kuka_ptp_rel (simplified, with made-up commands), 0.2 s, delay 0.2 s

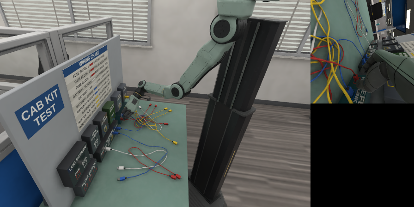R joints 77 23 57 50 -85 -150, 366 -483 73, 48 -36 -80, 60 80 0, 15, tips 19 33 149, 20 80 150, 8 52 89, -13 48 79. Torso joints 832. Base. Camera 742 466 816, -47 -70 -53, -84 54 4

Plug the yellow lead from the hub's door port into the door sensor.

PTP_REL {A1 0.98, A2 -1.95, A3 5.02, A4 -0.01, A5 -2.73, A6 1.75}
GRIP(14.3)
